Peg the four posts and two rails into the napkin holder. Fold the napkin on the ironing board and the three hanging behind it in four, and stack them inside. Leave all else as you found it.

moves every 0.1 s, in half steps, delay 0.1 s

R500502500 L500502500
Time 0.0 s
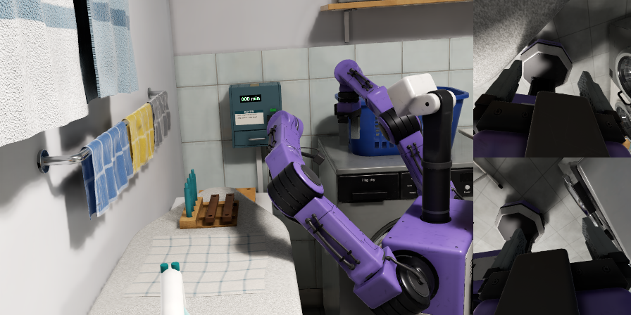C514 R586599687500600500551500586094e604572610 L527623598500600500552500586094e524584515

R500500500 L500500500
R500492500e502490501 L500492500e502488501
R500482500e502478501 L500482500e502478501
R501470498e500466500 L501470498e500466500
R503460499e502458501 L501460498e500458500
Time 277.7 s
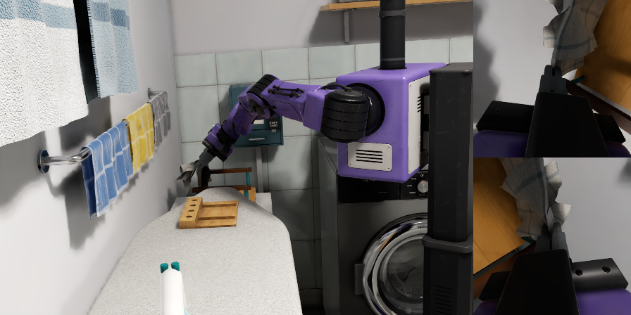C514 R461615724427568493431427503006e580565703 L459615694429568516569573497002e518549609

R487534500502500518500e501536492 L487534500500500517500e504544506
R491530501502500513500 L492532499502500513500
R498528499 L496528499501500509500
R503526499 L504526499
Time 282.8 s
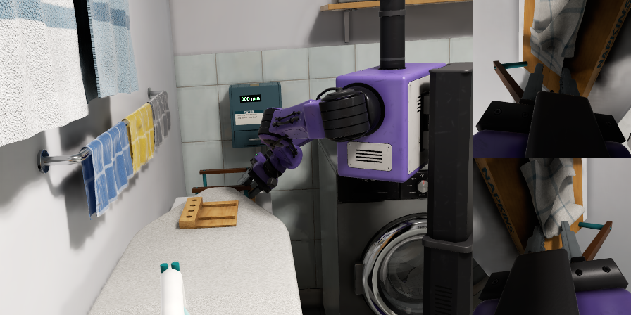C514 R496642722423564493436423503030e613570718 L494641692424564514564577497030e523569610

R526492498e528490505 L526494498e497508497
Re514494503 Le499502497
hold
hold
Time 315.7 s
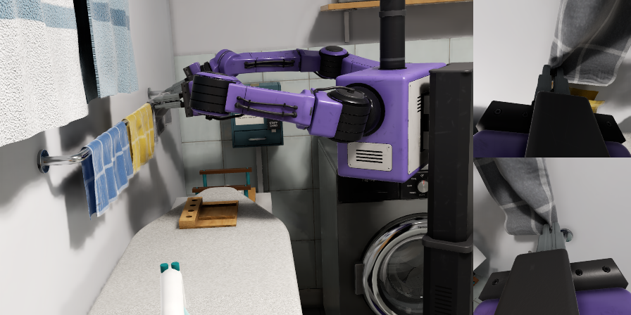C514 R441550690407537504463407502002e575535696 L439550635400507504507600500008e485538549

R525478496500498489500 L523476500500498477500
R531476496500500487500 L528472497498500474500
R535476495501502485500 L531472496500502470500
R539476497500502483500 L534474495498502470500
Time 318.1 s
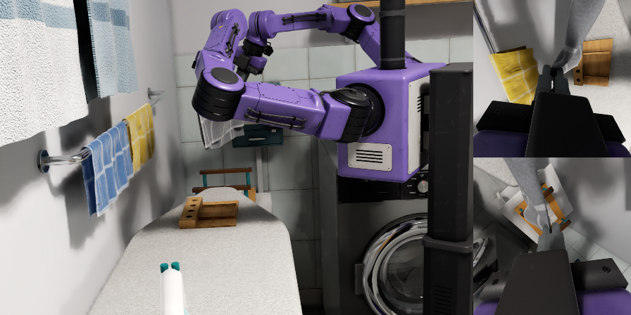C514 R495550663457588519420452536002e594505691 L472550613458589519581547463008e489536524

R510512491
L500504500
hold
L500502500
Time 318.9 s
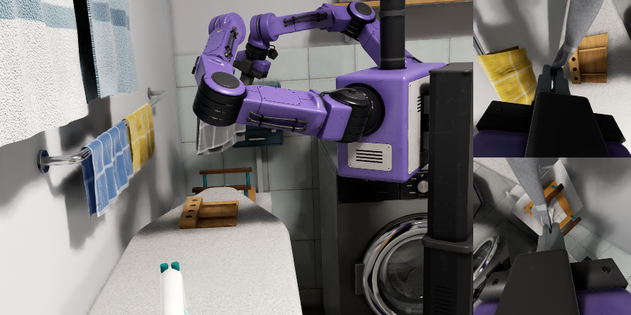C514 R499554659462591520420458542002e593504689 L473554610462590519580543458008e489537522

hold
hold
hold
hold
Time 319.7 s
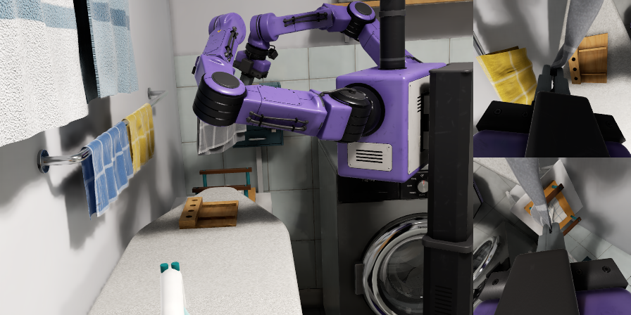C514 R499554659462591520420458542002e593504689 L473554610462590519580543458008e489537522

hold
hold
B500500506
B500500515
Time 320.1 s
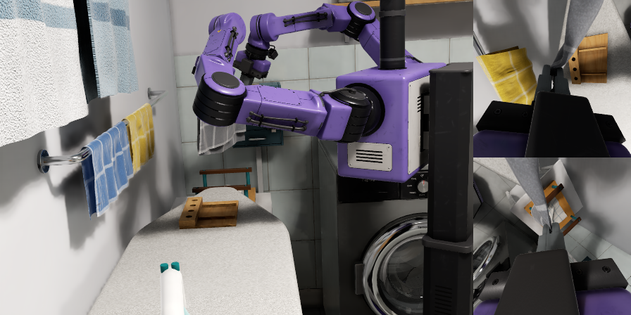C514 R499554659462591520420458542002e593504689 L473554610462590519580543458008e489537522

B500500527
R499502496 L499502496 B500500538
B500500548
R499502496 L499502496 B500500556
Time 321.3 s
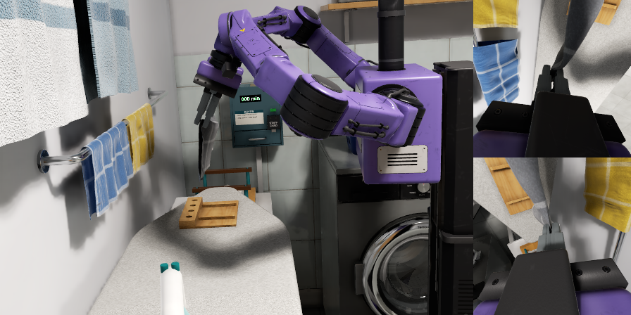C514 R478554601458591500409458500002e546504672 L478554545457590499590543501008e534537475

R499500502 B500500578
B500500573
B500500566
B500500559
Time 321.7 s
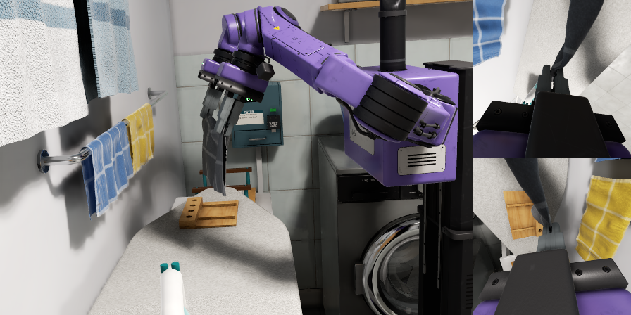C514 R478554571459591490412458479002e529504656 L491554517459590490588543521008e561537462

B500500551
R501502504 B500500543
L499502502 B500500533
B500500522
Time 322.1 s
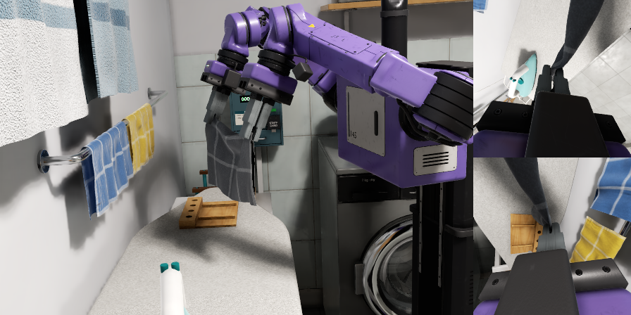C514 R482554552461591484416458465002e519504643 L503554500461590483584543535008e581537457

L499502504 B500500511
R499502504 L496502505
hold
hold
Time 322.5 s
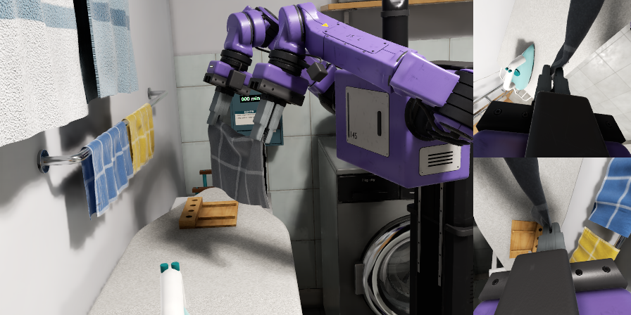C514 R484554547462591482418458462002e517504640 L507554496461590482582543538008e587537456

hold
hold
hold
hold
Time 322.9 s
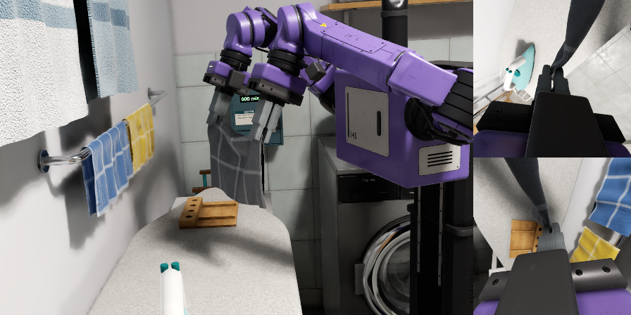C514 R484554547462591482418458462002e517504640 L507554497462590482582543538008e586537456

hold
R511512504501506496500 L502512501501506496500
R525522509502514494500 L503522499504514495500
R542536514506520489500 L504538499506522489500
R552544516505526487500 L504546499505526487500
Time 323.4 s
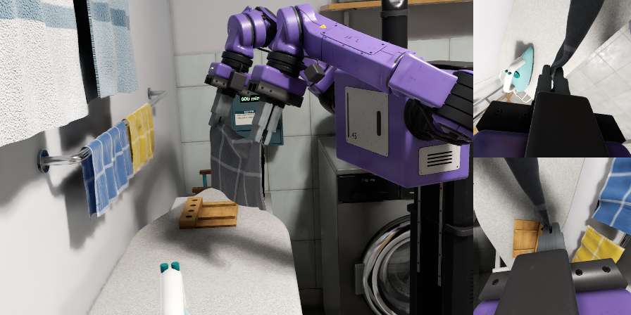C514 R485555547462591483416459464002e518504640 L507555497462591483583542536008e587538456

R557554518506528483500 L506554502506530483500
R560558517505530480500e509492486 L505558504504530482500
R558560516505528480500e503498484 L505560504504528482500
R555558513505526480500 L503562503502526482500
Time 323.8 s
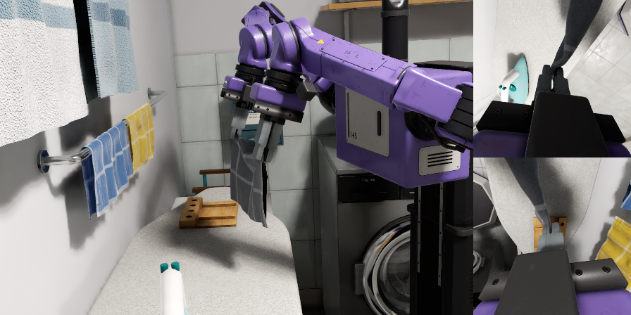C514 R495564551469595493408468479002e520501638 L508564497469595493593531521008e588542454

R549560511503524480500 L503562503503524480500
R546560508501522479500 L504562506503522480500e484520503
R544564507501522479500 L504562506501520479500e480526504
R540564506501520479500 L502562505500520481500e479520505
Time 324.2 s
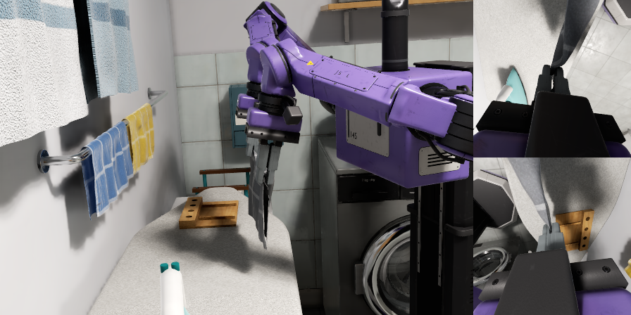C514 R505575553480598499402480494002e520502635 L508575498481598499598519506008e586546454

R535562504501516479500 L502560505500518481500e479518505
R527554503498512480500 L501556503500514481500
R514544503498508482500 L499546502500508483500
R501538503499504485500 L493538502499502485500
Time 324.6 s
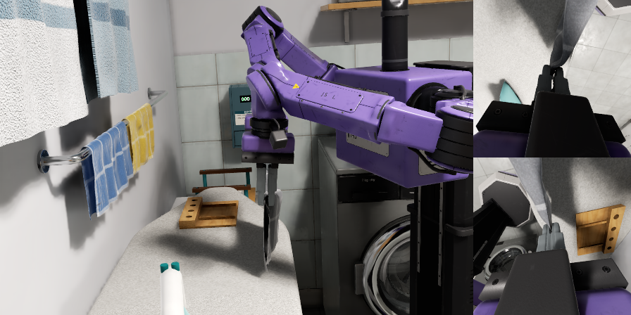C514 R511586553493600501400493504002e517504633 L509586498493600501600507495008e582550455

R487530502498502487500 L486530504498500487500
R478526501500500487500e475532506 L478524503498500489500
R470522502498500489500 L472522503500500489500
R470524502500500489500 L468524501500500489500
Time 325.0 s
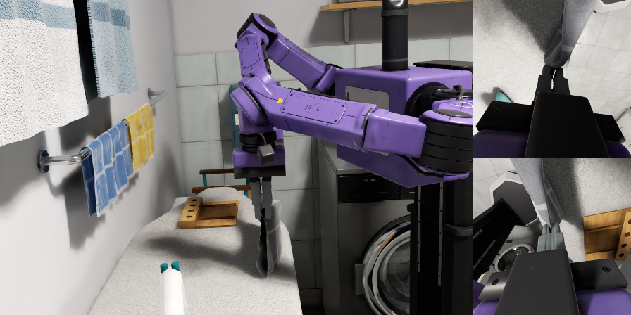C514 R510591554502600500400502506002e513509633 L507592499502600500600498493008e577551457

R465526503500500489500 L468526501500500489500
R465528503500500489500 L467528503500500489500
R463530504498500489500 L463530502500500489500
R463532504498500489500 L461530503498500489500
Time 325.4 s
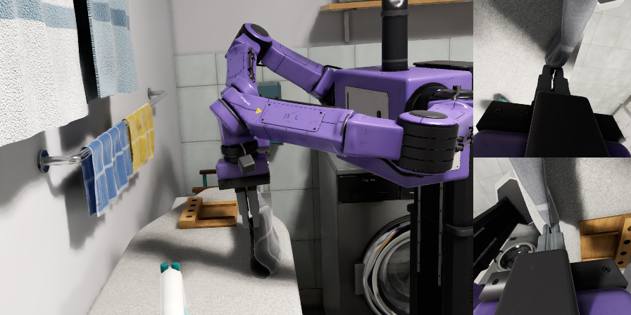C514 R504596554510600500401510506002e509515633 L501596499510600500599490493008e570552461

R461532503500500489500 L459532503498500489500
R459532503500500489500 L459532503499500491500
R459532503500500489500 L461532503499500491500e458514534
R461532501500500489500 L463532502499500491500e457516538
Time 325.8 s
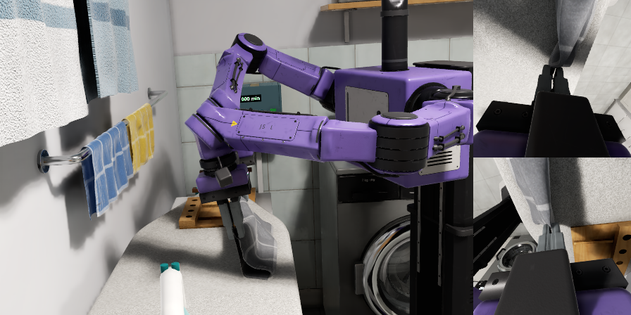C514 R497601555517599499402517506002e505522633 L493601500517598499598483494008e561553467

R463532502500500489500 L463532504500500489500e458518542
R463534502499500491500 L463532502499500491500
R465534505499500491500 L465532503499500491500
R465534503499500491500 L465532503499500491500
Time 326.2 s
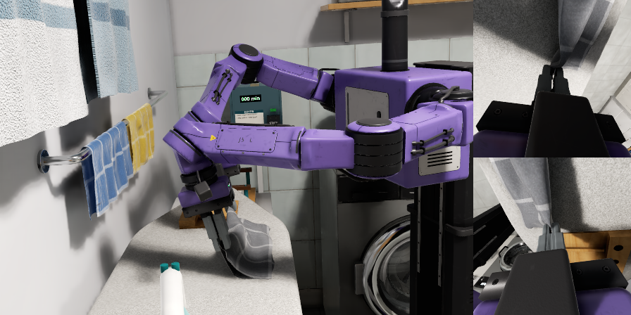C514 R490607555524597499403524506002e503529631 L486607500524597499597476493008e553556475

R465532503499500491500 L465534503499500491500
R465532503499500491500 L463534502498500493500
R467532503499500491500 L465532503498500493500
R472530503498500493500 L470530502498500493500
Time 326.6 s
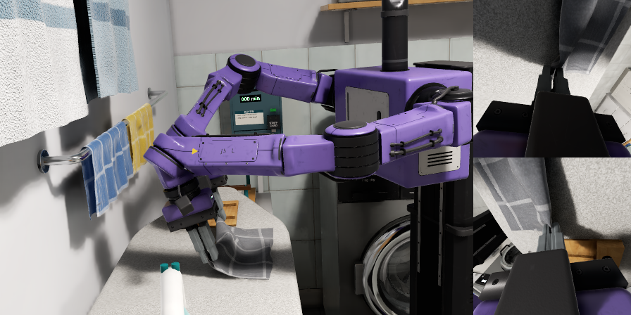C514 R483613555530596498405530506002e501535629 L480613500530595498595470494008e546558485

R477526500500500494500 L476524502
R483520500 L483520500499500497500
R492512499
hold
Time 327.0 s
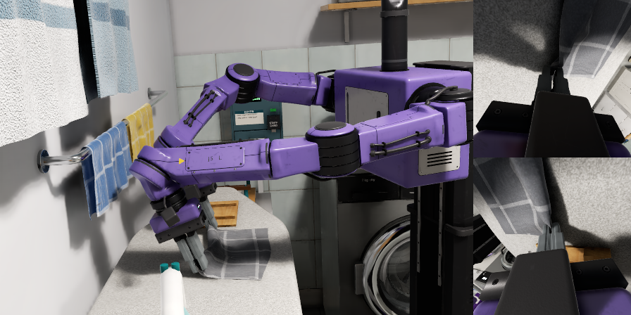C514 R478617556534594498406534506002e500541626 L475617501534594498594466494008e540560496

R500502500 L500502500
L500502500
hold
R499502502501500498519 L498502499500500500513
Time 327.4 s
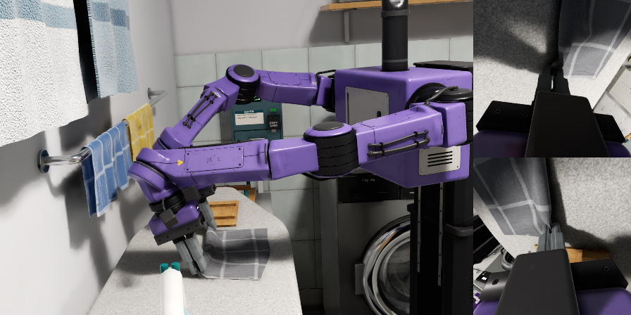C514 R478618556534594498406534506002e500541626 L475618501534594498594466494008e540561497

R497498501 L498498499
R497496501500500500515e499502504 L497496501500500500526
R496494499 L496494501
R496494501500500500515 L496494501500500500515
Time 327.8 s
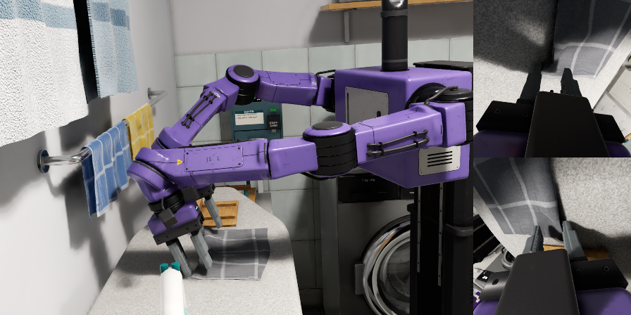C514 R478617556534594498406534506034e500541626 L474617501534594498594466494034e539560498

R496494501 L496492501
R496494501500500500515 L496494501500500500515
R496492501 L496494501
R496490501 L496492501
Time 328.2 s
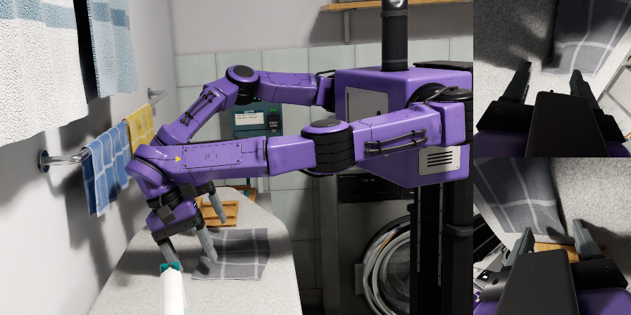C514 R477616556534594498406534506064e500541626 L473616501534594498594466494064e539559499

R497484501 L497484501
R500476500500500500514 L499474502500500500514
R504468499 L504466499
R509462499 L509462499
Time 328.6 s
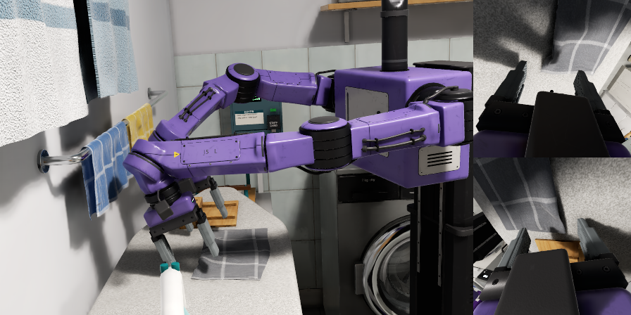C514 R476613556534594498406534506080e500540626 L473613501534594498594466494080e538558500

R511458500 L511460498
R511458500 L511458500
R511458500 L511458500
R511462500 L511460500
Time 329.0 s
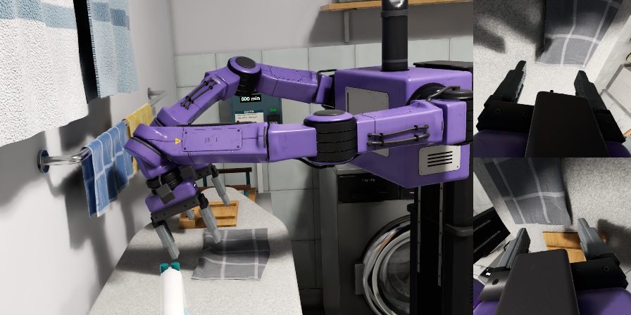C514 R478606556534594498406534506080e501535627 L474606501534594498594466494080e540554496

R509474499 L508476501
R504490499 L504490499
hold
hold
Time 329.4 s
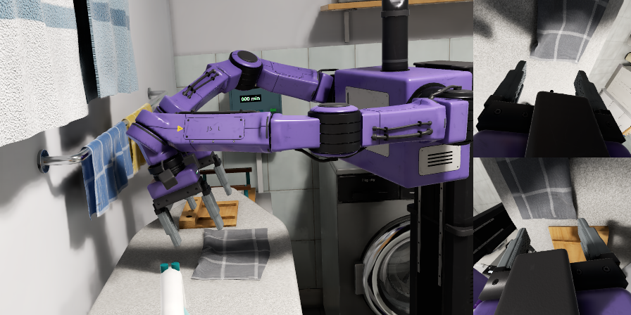C514 R479600556534594498406534506080e502532628 L476600501534594498594466494080e541551493

hold
R498500499499494502500 L510500501501492503500
R492498497499486504500e501506498 L521498501502484505500
R487498495497476508500 L534498501504474508500
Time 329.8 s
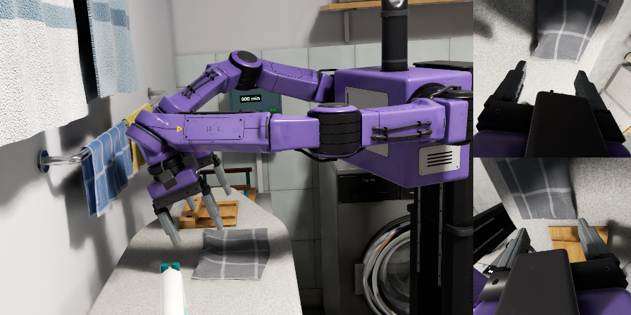C514 R479600556534594498406534505080e502532628 L476600501534594498594466495080e541551493

R484498492496468511500 L544498502505466510500
R481498489495462513500 L551498507504460512500
R481498487494460513500 L556498511504458512500
R480500485494460513500 L556498515504456512500
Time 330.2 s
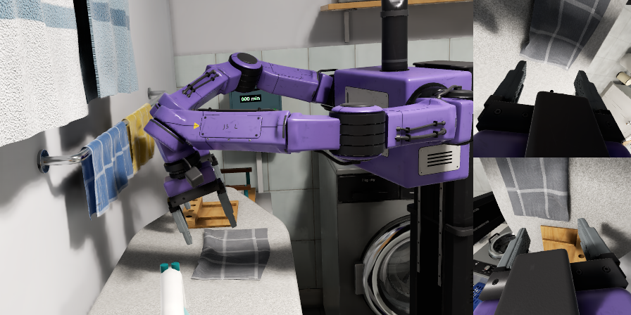C514 R476599554528596502405528487080e502533625 L483599501527596506595473513080e550549478

R481500483492460510500 L553500518504456514500e567502436
R481500481492460510500 L548500521504456514500
R484502478492458510500 L545502522502456511500
R486502474491458507500 L540500525502456511500
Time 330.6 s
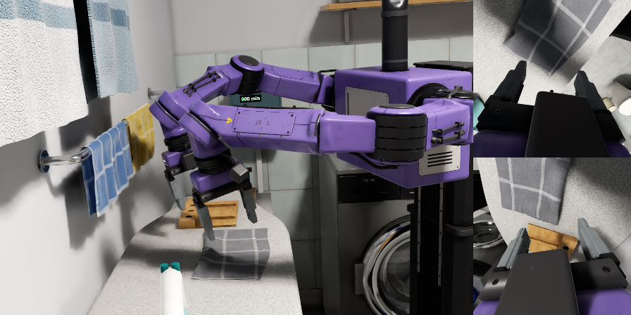C514 R473598552522598504409522464080e503535621 L492598504517598513591480535080e563549466

R488502473491460507500 L538500526500458511500
R490504473492462506500 L533502528501460509500
R491504471492462506500e503518478 L531504528499460508500e534500482
R493506470492460504500 L526506530499460508500
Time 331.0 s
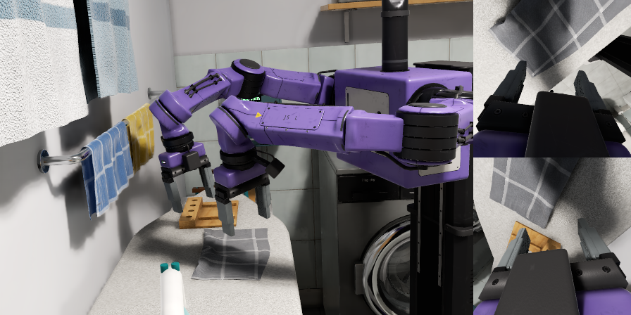C514 R470598546515599503423514438080e503537617 L500598509504599517578487561080e572548460

R496510469490460503500 L524510529497460508500
R500512468490462503500 L521512531497460508500
R502514469491462501500 L517514531497460508500
R504516470493462502500 L515516531497462508500
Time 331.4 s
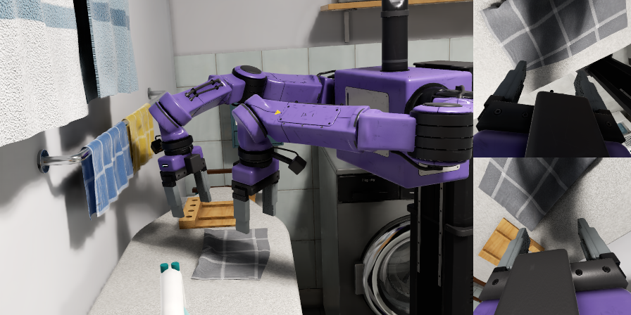C514 R469600541513599502440509420080e504541612 L504600514494599515560491580080e576548458

R506520470493462502500 L511520529497462508500
R509524469493462502500 L507522530497462508500e492500504
R510524470492462499500 L503524528495462507500e485500507
R514524473494464500500 L500524530496462505500e480498510
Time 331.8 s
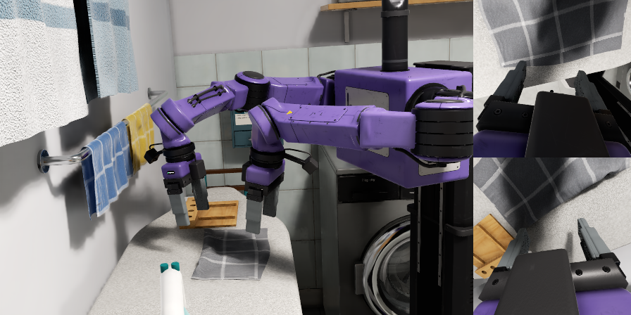C514 R470603535512599500462505408080e506545607 L506603520486598510539496592080e576547458

R515526476494464498500 L497526527496464505500e476494513
R516526478494466498500 L496526524498466506500e476494515
R516526478496468499500 L493526521499468504500e476498513
R514522484496474499500 L495522515499474504500
